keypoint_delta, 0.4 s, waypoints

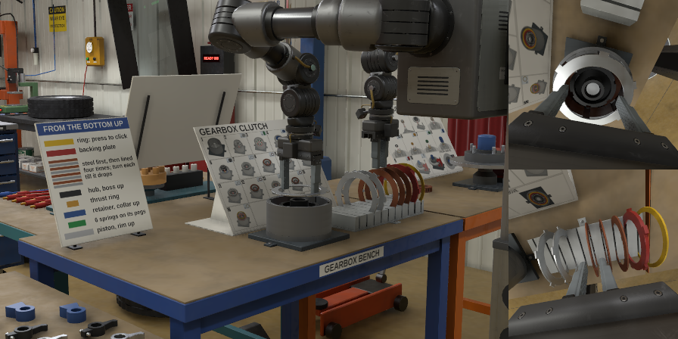R 347 294 1961, 0 100 0, 71 0 70, 22. L 112 318 1733, 0 100 1, 70 0 -72, 87. Camera 1268, 0 16 99, 100 0 0

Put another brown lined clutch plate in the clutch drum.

R500522500516500515484500485 L497520499522500490490500522
